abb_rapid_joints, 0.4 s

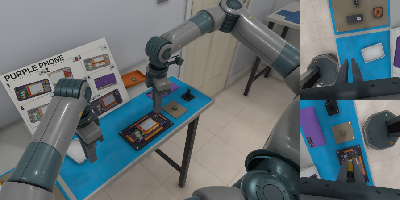R joints 109 10 -98 100 -73 82 23, 528 55 931, 0 0 -100, -90 43 0, 14. L joints 101 64 -87 116 -80 100 -39, 513 372 939, 0 0 -100, 100 -2 0, 13. Torso joints 579. Base. Camera 83 537 1545, 53 -53 -66, -70 -71 0
T_ROB_R: MoveAbsJ [108.7,9.8,-98.2,99.7,-72.7,82.1,23.0], vmax, fine, tool0;
T_ROB_R: g_MoveTo 14.1;
T_ROB_L: MoveAbsJ [101.5,64.4,-87.2,115.6,-80.0,99.6,-39.2], vmax, fine, tool0;
T_ROB_L: g_MoveTo 12.7;
Set_torso [579.1];
Set_base [0.0,0.0,0.0];

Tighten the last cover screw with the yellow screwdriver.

T_ROB_R: MoveAbsJ [104.2,10.1,-92.6,99.4,-76.4,87.5,-35.2], vmax, fine, tool0;
T_ROB_R: g_MoveTo 0.1;
Set_base [0.0,-0.1,0.0];
